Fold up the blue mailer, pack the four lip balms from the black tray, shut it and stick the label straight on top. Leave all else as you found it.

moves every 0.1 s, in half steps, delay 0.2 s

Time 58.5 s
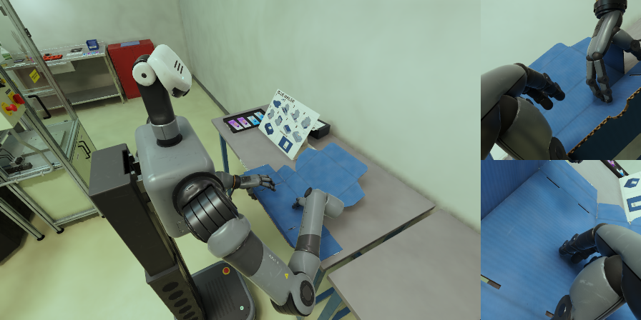C540 R557708399501600503466497594096t517488622i529606623m506608625r482607621e521651302 L516694423553584507416554489086t517505623i528402625m506403625r483402621e382656407

L533504505494500539500t501500500i500497500m500496500r500496500e574538570
L530508504496502538500t501499500i500497500r500496500
L526512503496502537500t501500500i500497500m500496500r500496500
Rt500502501 L521514502494500537500
Rt500503501 L519516501494500539500t501500500i500498499m500497500r500497500
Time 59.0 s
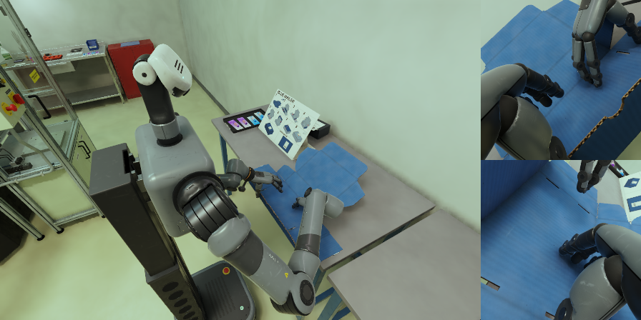C540 R557708400501600503466497594096t517490622i529606623m506608625r482607621e521651302 L522696425522598503403522487096t516511622i529397624m506397625r482397621e398667429

Rm500497501 L516518499496502538500t502497501m500499500r500499500
Rt500502500 L512520497494502537500t502497500i500498499m500498499r500498500e572508527
Rt500502500 L506524498494500537500m500499500r500499500e567502537
L499526498496500537500i500499500m500499500e560500527
L497526497497500532500t501497501e549500519
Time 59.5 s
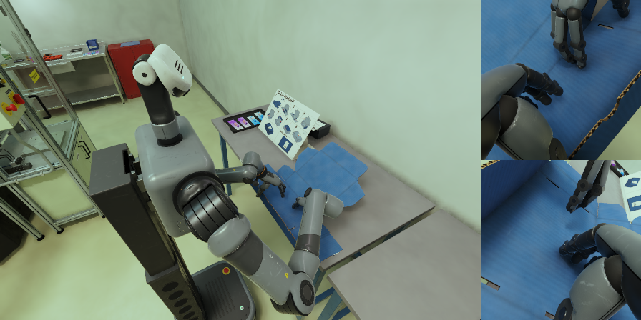C540 R557708400501600503466497594096t517490622i529606623m506608624r482607621e521651302 L523700425487599498402487487096t517513621i529395623m506394624r482393621e418671434

L501528498497500520500t501496501e526498511
L504526501
Rm500496502 L505520503
hold
hold
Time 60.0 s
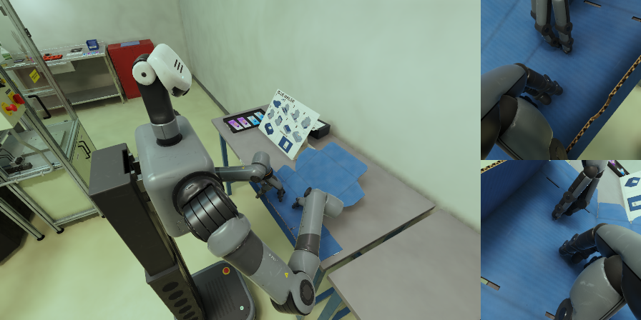C540 R557708400501600503466498594096t517490622i529606623m506608624r482607621e521651302 L521703424470595496406469488096t518510622i529394623m506394625r482393621e428671439

Lm500498500
hold
Rm500495502
Rt501501500
Lt500498500m500497500
hold
Lt499499500
Lm500496500
hold
Rm500495501
hold
Lm500495500
hold
Lm500495499
Rm500494502 Lm500494499
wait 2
Lm500494499
hold
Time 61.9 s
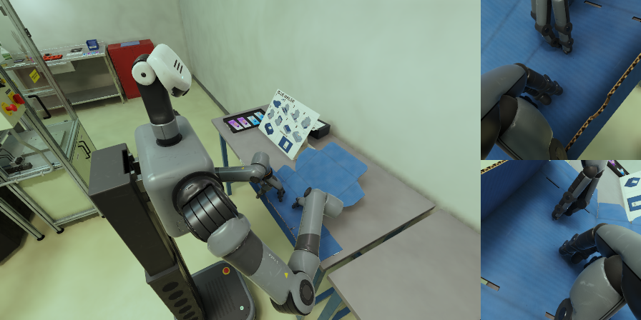C540 R557708400501600503466497594096t517490622i529606623m506608624r482607621e521651302 L521703424470595496405470487096t517509621i529394623m506394625r482393621e427671439

R497514497t500506503i499493501m500494501r500498500 Lm500493499
R486484487494500502500t500505502r500495500
R474450474499500502500t500506501i499492501m500492500r501493500
R480434452512502505500t500505500i499494500m500491499r501490499
R484444430524504510500t500504500i499494501m500495500r500495500 Lm500492499
R488454420530506512500t500505500i499495500m500495500r500496500
R491460424533508514500t500505500i500495500m500495500r500495500
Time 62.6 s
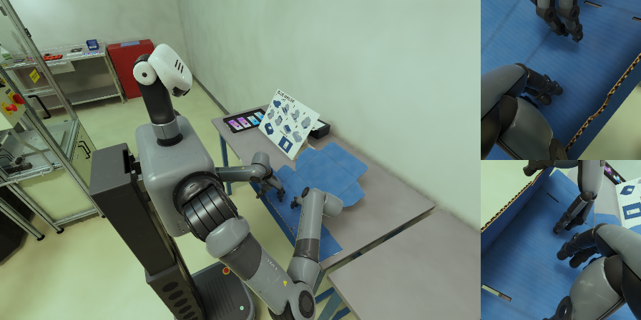C540 R553699394499600506467494594084t517497624i528597625m506599625r483599621e518649293 L522703424470595496405470487096t518509621i529394623m506394625r482393621e427671439

R495472437532510512500t500505500r500496500 Lm500492499
R498484449532512510500i500497500m500495500r500496500
R500488454532512510500t500507500i500496500m500498500r500496500 Lm500491498
R500490454531512508500t499501500i500498500r500499500
R500492454531512508500t500503500i500498500m500498500r500498500
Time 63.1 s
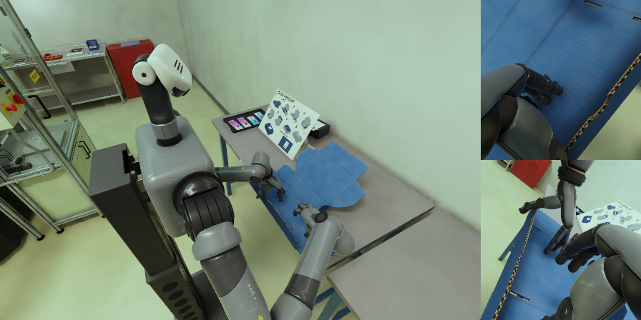C540 R549689376492593536476463590070t517504624i527590625m506591624r483592621e501645274 L522703424470595496405470487096t517509621i529394623m506394625r482393621e427671439

R500492454531514508500t500499500i500501500r500498500
R498492457533514507500i500501500m500498500
R492496459531512508500i500501500 Lm500491499
R465514471520506505500i500499500
R435532491507502502500i500499500
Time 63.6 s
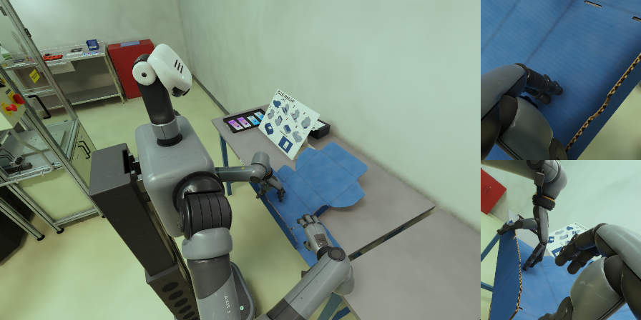C540 R548685364493577564490436576065t517506624i527588625m506588624r484588621e482649271 L521703424470595496405470487096t517509621i529394623m506393624r482393621e427671439

R438536532
R461528567 Lm500491498
R484516554
R500506521
hold
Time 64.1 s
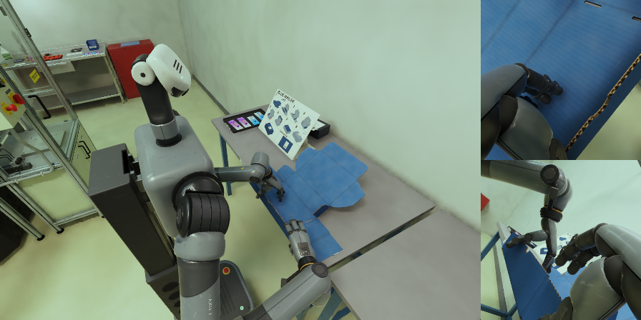C540 R534691367494571571493429570065t517506624i527587625m506588624r484588621e469652274 L521703424471596496405470487096t517509621i529394623m506392625r482393621e427671439

hold
R502502501
hold
hold
R528502519501498502500 Lm500493499
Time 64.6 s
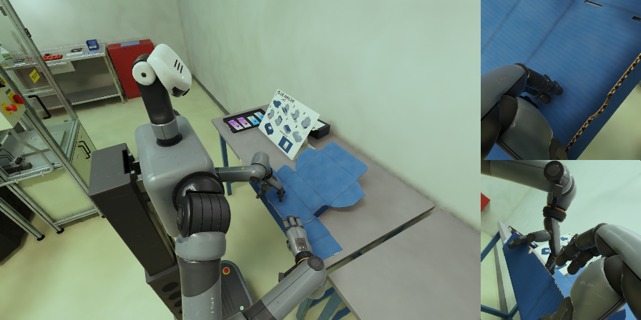C540 R534691370494571570493429570065t517506624i527587625m506588624r484588621e470652274 L521703424471595496405470487096t518509621i529394623m506392624r482393621e427671439

R551500540501496502500
R556498551500490500500
R548498553500486500500e577514530
R530498560498480501500t499501500
R512498565498476501500
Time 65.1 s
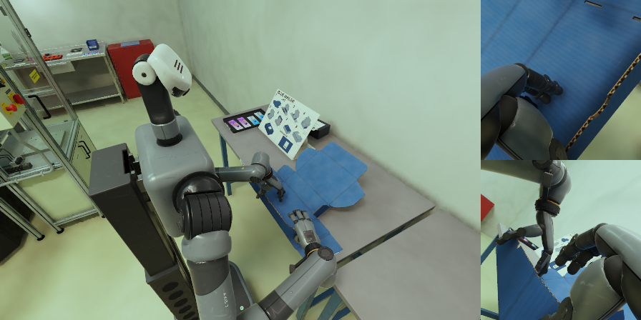C540 R543691378489570570489429569066t517505624i527587625m506588624r484588621e480656279 L522703424471596496405470487096t517509621i529394623m506393625r482393621e427671439

R496500566500474500500t499502500
R480502562500474500500 Lm500493499
R465502554500474500500t499503500
R452502543500472500500
R444504528500474500500
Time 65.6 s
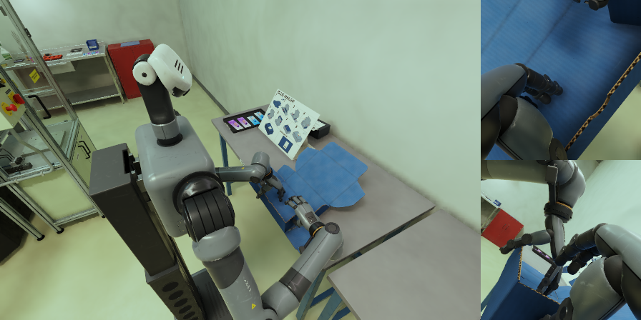C540 R541691394473571565473429566066t517505624i527587625m506588624r484588621e498659290 L522703424471596496405470487096t518509621i529394623m506393625r482393621e427671439

R444504514500478500500
R464502506501486502500t501502500
R496502501501496502500
R536500496500512500500
R567498487500526500500t502502500 Lm500494499
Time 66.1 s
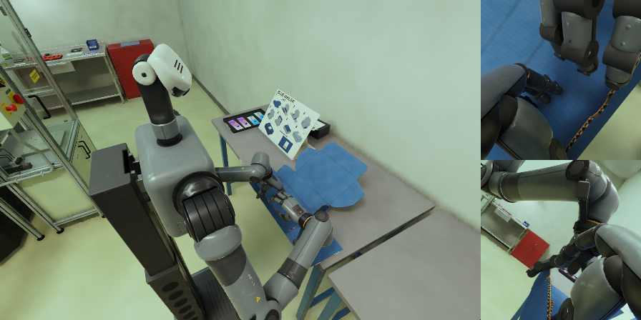C540 R528691399462571559461429559065t515506623i527587625m506588624r484588621e500660294 L522703424471596496405470487096t518509621i529394623m506392625r482393621e427671439

R574500469501532502500t502501500
R565502450501532502500t501500500 Lt499499501
R550502434500530500500t500499500e466486454
R534502428498526499500
R518502453498516501500t500498500 Lt499496501
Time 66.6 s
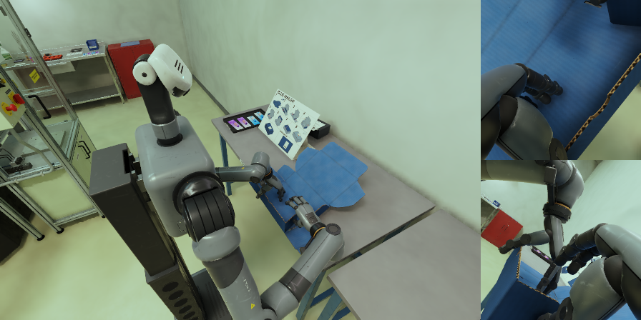C540 R544690390477570567477429566063t517508623i527587625m506588624r484588621e497659290 L522703424471596496405470487096t517511621i529394623m506393624r482393621e427671439

R509502487t500499500 Lm500494499
Lt499496501
R505504505500500500500
hold
R502502501 Lt500498500
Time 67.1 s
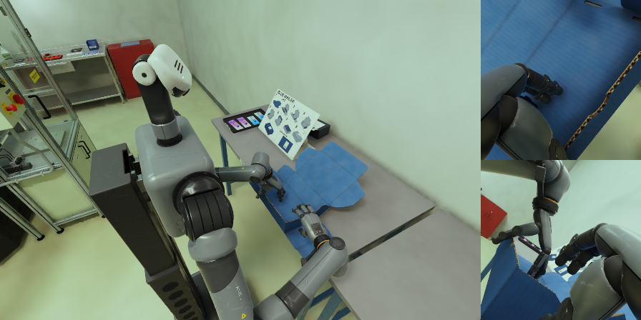C540 R547690382484571569484429569065t517506623i527587625m506588624r484588621e492657284 L522703424471596496405470487096t517510622i529394623m506393624r482393621e427671439

hold
hold
Lt500498501m500495500
hold
hold
hold
hold
Lt500497501
Lt500497500
hold
hold
Lt500498501m500494499
hold
hold
Lt501497501
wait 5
Lt500498501m500495499
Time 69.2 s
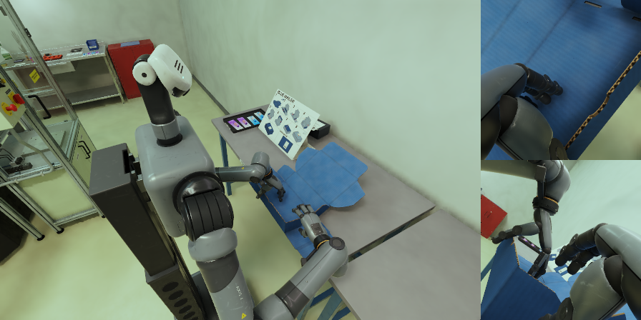C540 R547691382484571569484429569065t517506623i527587625m506588624r484588621e492657284 L522703424471596496405471487096t518512622i529394623m506393624r482393621e427671439

hold
Lt499497501
R502502499t500501500i500499500m500499500r500499500 Lt499497500
R498502480504508501500t500504500r500498500
R494504450509520502500t500501500r500499500
R491508430513526502500t500503500i500498500m500499500r500498500 Lt500497501
R489512426515528502500t499500500m500498500
R494520427515526500500
R498526426515526500500t500499500 Lt500497501
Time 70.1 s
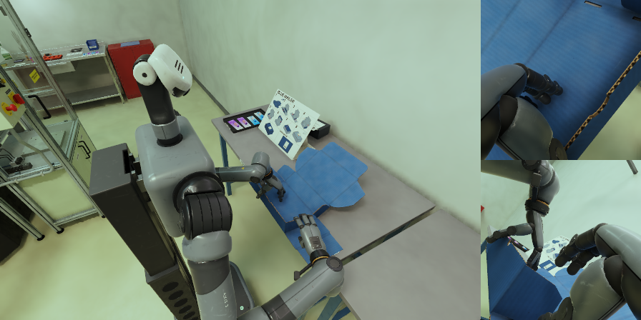C540 R546691370494565576495424565061t517509623i527586625m506587625r484586621e480657280 L522703424471596496405470487096t517510622i529394623m506393624r482393621e427671439

R499530423515526500500e443500504
R497534424515524500500e455500509
R505548438511516501500e484510517
R518566462504506501500e523520523
R532560497e544522523
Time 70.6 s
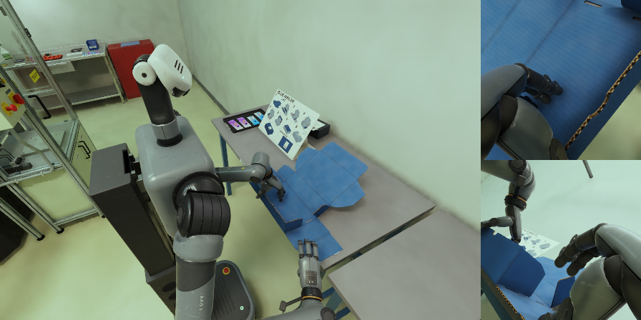C540 R545699349514554583508416553060t517508623i527585625m506586625r484585621e462657280 L522703424471596496405470487096t517510622i529394623m506392624r482393621e427671439

R539538528e544520525 Lm500496500
R540526545e541518526
R538520547e541516526
R528514534e528510517
R515506515
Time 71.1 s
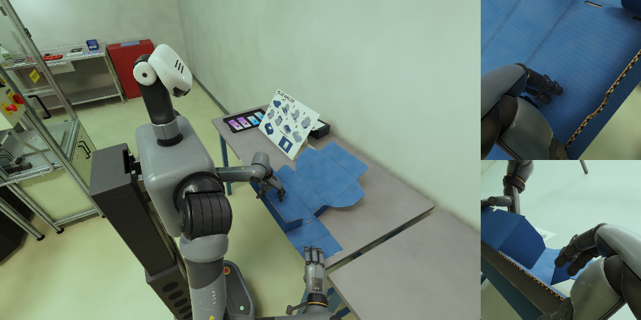C540 R553710352515553584509415552060t517508623i527585625m506585625r484585621e471662287 L522703424471596496405471487096t517509622i529394623m506393624r482393621e427671439

R505502503
hold
hold
hold
hold
